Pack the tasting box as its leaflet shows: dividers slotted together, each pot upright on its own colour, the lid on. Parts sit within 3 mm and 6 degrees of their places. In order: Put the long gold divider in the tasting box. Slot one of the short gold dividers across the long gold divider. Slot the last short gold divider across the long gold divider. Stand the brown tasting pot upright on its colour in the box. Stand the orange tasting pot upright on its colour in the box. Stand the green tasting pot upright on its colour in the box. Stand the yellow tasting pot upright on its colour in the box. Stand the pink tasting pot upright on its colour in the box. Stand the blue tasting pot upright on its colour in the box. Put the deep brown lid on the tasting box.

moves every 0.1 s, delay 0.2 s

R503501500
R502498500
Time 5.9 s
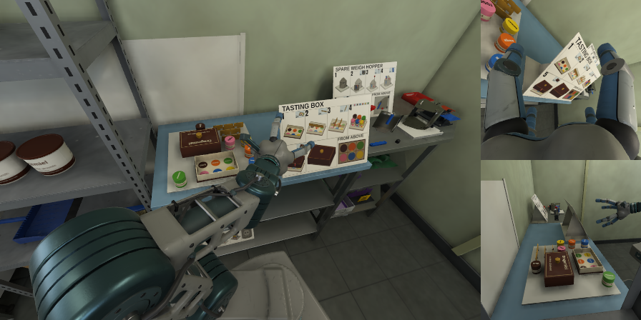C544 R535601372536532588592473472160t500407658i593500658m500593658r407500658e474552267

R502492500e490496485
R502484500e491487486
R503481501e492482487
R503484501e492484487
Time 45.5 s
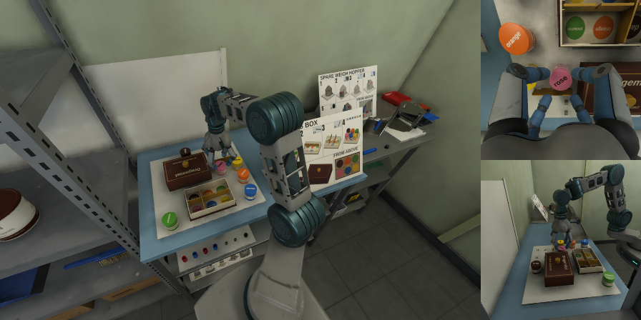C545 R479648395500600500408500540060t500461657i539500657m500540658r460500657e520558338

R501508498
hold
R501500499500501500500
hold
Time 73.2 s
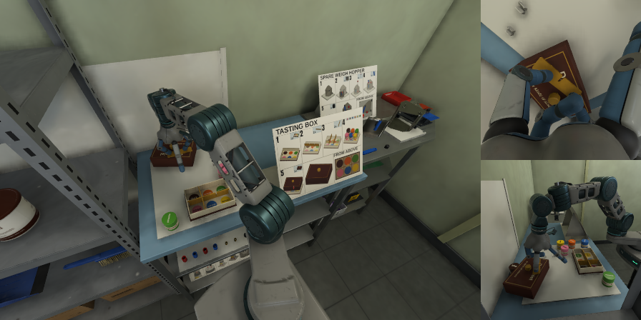C545 R430646410495599514406500465048t500467658i629500633m500534658r523500599e485571348

R507503495499513499500m500496499
R507503496498514499500m500495500
R508503496498516499500m500494500
R507502497498518499500
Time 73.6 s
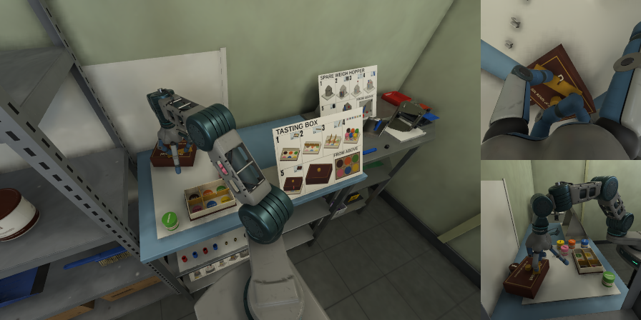C545 R432646409498599513402500481046t500467658i629500633m500532657r523500599e484571347

R507502496498519499500m500500501
R506502497498519500500m500506502
R506502497497519500500m500510503
R506502499497519500500m500510502
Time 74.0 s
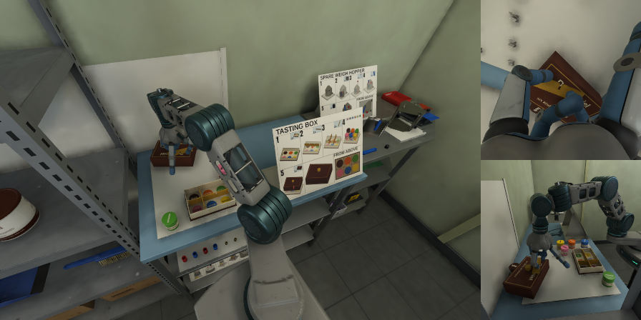C545 R434646408501599510400501506041t500467658i629500633m500528657r523500599e483571347

R505503499498519500500m500509502
R505503498498518500500m500508501
R505503498498518501500m500505500
R505504500498519501500m500501499
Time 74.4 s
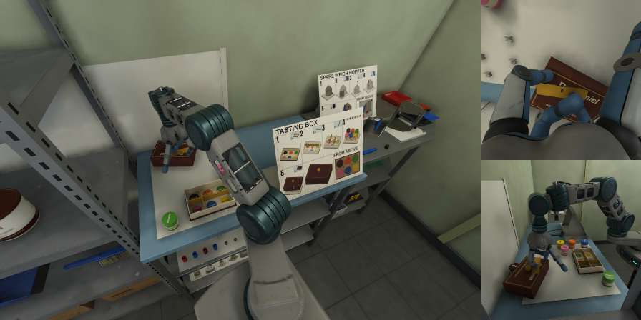C545 R435646408503600506406500533049t500467658i629500633m500535658r523500599e483572349

R506503500498519501500m500496499
R505503499498519501500m500492499e497514513
R505502499498519501500
R505502499498519501500m500494501
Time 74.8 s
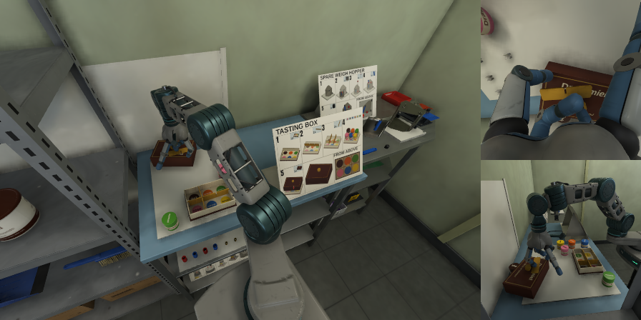C545 R436646408502600503418500557049t500467658i629500633m500536657r523500599e485573350

R503502499498518501500m500496501
R503502499498518501500m500499502
R504502499499519501500m500505502
R504502499499519500500m500510502
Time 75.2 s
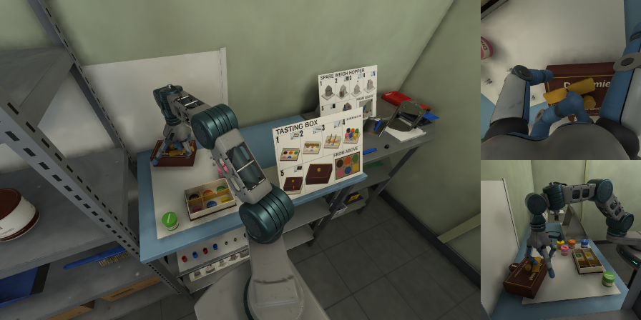C545 R437646408501600500436500577041t500467658i629500633m500527657r523500599e486573352

R504502498499518500500m500509502
R504503499500518500500m500508501
R504503500500519500500m500507501
R504503500500519500500m500507500
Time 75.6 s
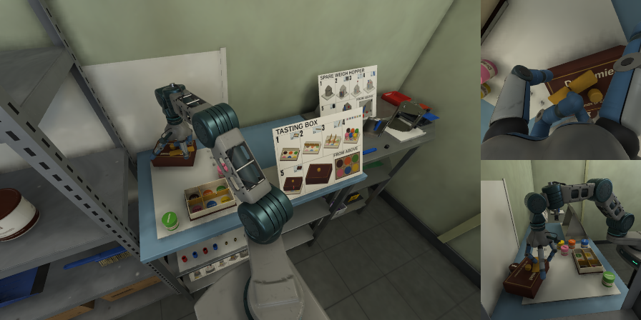C545 R438646408500600499459501591045t500467658i629500633m500531658r523500599e487572352

R504503499499518500500
R504502498499518500500
R504502499499519500500m500502501
R504502499500519500500m500498502
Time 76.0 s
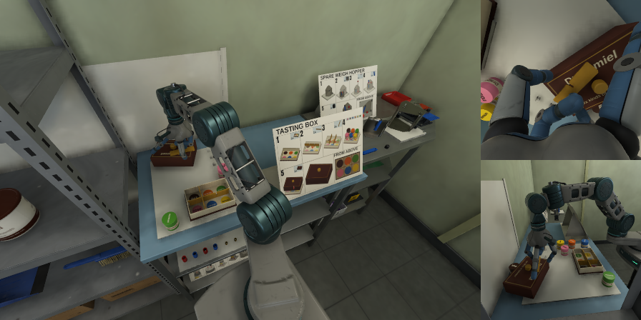C545 R439646408500600499485501599049t500467658i629500633m500536657r523500599e487571352

R504502498500519500500m500495502
R504502498499518500500m500495501
R503503498499518500500m500494501
R503503498499519500500m500496500
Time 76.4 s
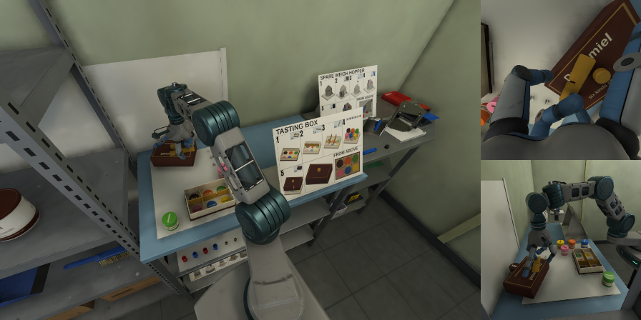C545 R439646409500600500513500599047t500467658i629500633m500533658r523500599e487570351

R504503497499519500500m500498499
R504503497499518500500m500503499
R503503497499518500500m500505499
R503502497500517500500m500505499e496509508
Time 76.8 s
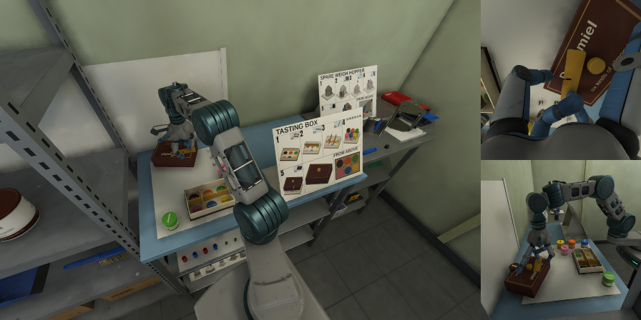C545 R440646409500600500539500592042t500467658i629500633m500528657r523500599e487569351

R503502497500513500500m500507501
R503501498500509500500m500509502
hold
Rm500505503
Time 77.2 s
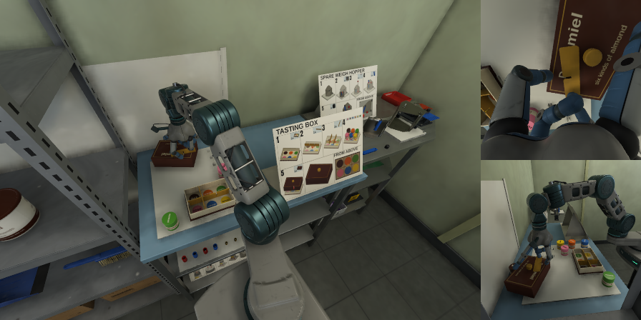C545 R440646408500600500558500582046t500467658i629500633m500532656r523500599e487569350

Rm500500502
Rm500496502
R502500498499499500500m500495501
R500494497499496500500m500495501
